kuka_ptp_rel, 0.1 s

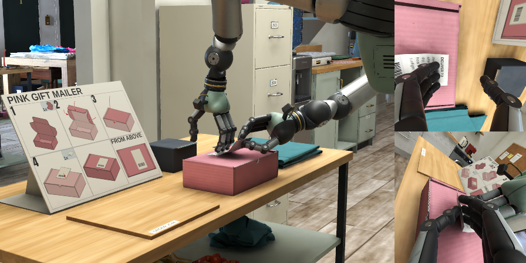R joints 43 55 -91 120 13 -8 92, 482 -6 117, 52 82 -26, 68 -21 70, 0, tips 0 -8 144, 23 6 146, 0 8 146, -23 8 146. L joints 106 1 -126 80 -55 13 -10, 598 -5 106, 15 0 -99, 99 -3 15, 79, tips 0 49 145, 23 -48 147, 0 -48 147, -23 -48 147. Torso joints 749. Camera -315 1409 433, 55 -82 -18, -83 -56 0

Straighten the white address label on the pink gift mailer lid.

R: GRIP(0.3)
L: PTP_REL {A1 -0.07, A2 -0.03, A3 -0.02, A4 -0.10, A5 0.02, A6 -0.01, A7 -0.04}
L: GRIP(79.5)
